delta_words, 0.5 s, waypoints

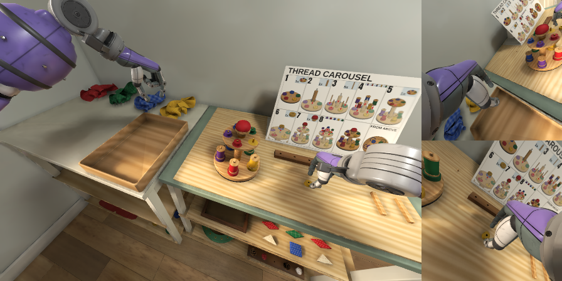R 321 391 242, 0 100 0, 34 1 94, 18, tips 15 23 124, 15 70 125, 7 43 74, -10 41 66. L -183 205 431, 1 100 0, -77 0 -64, 18, tips 15 -24 124, 15 -70 125, 6 -43 74, -10 -40 66. Base. Head 20 43. Camera 436, 0 68 73, 100 0 0

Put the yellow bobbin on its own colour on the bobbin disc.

R right 1 down 19 near 1 tipright 1 close 1t500500500i500500500m500500500r501500499 L close 1t500500500i500500500m500501499r500500500 B500500500
